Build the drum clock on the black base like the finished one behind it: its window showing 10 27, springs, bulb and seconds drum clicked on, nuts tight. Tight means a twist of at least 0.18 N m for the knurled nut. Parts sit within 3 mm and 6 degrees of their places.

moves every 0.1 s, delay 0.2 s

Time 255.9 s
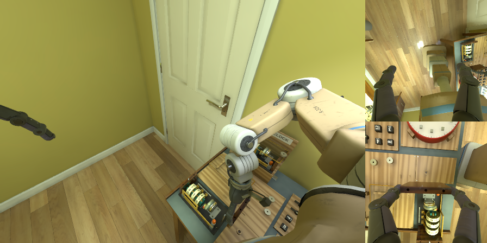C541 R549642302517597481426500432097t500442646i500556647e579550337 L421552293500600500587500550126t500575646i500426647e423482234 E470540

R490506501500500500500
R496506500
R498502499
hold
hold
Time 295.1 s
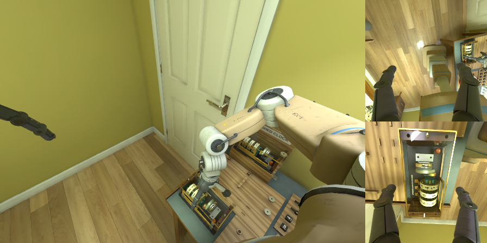C541 R528657320500600500426500432126t500426646i500574647e570559336 L421552293500600500587500550126t500575646i500426647e422482233 E470540

R504484498500496500500t500505500i500494500
R507486497500493500500t500512500i500488500
R510490497500491500500
R514495497500488500500t500509499i500490499
R517499497500484500500t500506499i500490499
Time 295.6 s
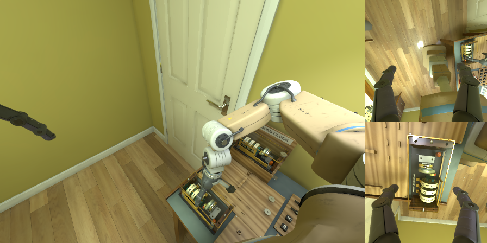C541 R531652320500600500433500426110t500436647i500563647e574555337 L421552293500600500587500550126t500575646i500426647e422482234 E470540

R520502496500481500500t500506500i500489500e516497497
R523505495500479500500t500506500i500488500
R524505496501478500500t500507500i500488497
R525506495501478500500t500507500i500488494
R524506495500478500500t500508500i500487487
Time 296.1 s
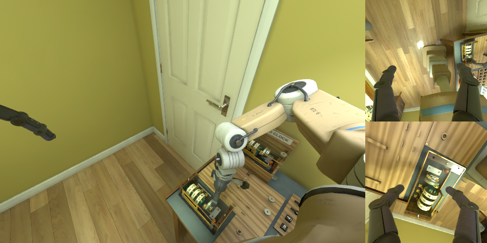C541 R543654319499600500467500405080t500448646i500544645e584554335 L421552293500600500587500550126t500575646i500426647e422482234 E470540

R524506496500478499500t500508499i500488487
R524505496500477500500t500508495i500490490
R524505495500477500500t500508492i500495496
R524505495500478500500t500509489
R524506495501478500500t500511489i500497500
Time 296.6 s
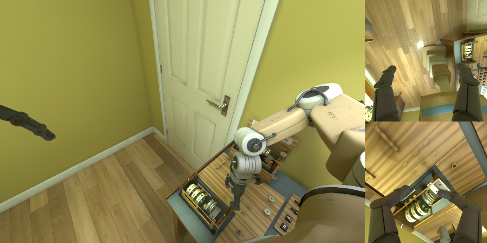C541 R557658317500600500508500400051t500461640i500529631e597554329 L421552293500600500587500550126t500575646i500426647e422482234 E470540

R524506495501478500500t500510492
R524505496500477500500t500507496
R524505496500477500500t500500502i500496498
R525506495500477500500t500502502i500486494e520500483
R524505496501478500500t500501499i500499500e520500482
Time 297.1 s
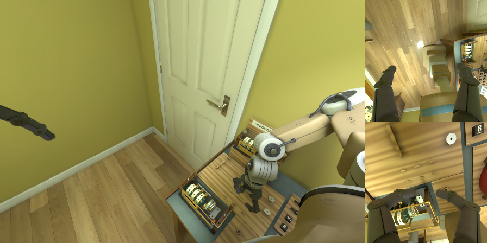C541 R568661315500600500544500410037t500472631i500526631e609554322 L421552293500600500587500550126t500575646i500426647e422482234 E470540

R524505496501478500500t500503498i500503502
R524505496500477500500i500507503
R524506495500477500500t500501499
R524506495500477500500
R524505496501478500500
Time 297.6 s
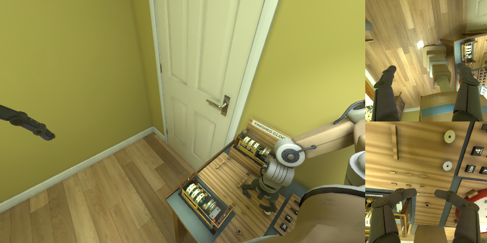C541 R583666313500600500579500439034t500474630i500525631e618552313 L421552293500600500587500550126t500575646i500426647e422482234 E470540

R523505495500479500500
R521505496500480500500
R518506496500482500500
R515507497501486500500
R511510497501490500500
